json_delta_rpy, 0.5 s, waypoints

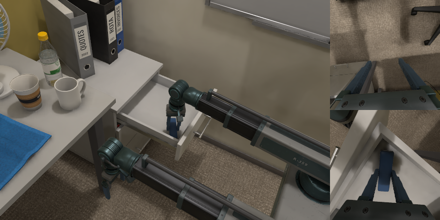R 648 -211 514, 1 0 -100, 84 54 1, 35. L 687 169 514, 0 -1 -100, 0 100 -1, 80. Camera 325 547 1476, 31 -62 -72, -86 -51 7

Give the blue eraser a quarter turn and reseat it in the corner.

{"right": {"position": {"x": 9.0, "y": 5.9, "z": -0.5}, "rotation": {"roll": -0.3, "pitch": 0.1, "yaw": 20.5}, "grip": 0.01}, "left": {"position": {"x": 0.0, "y": 0.0, "z": -0.1}}}
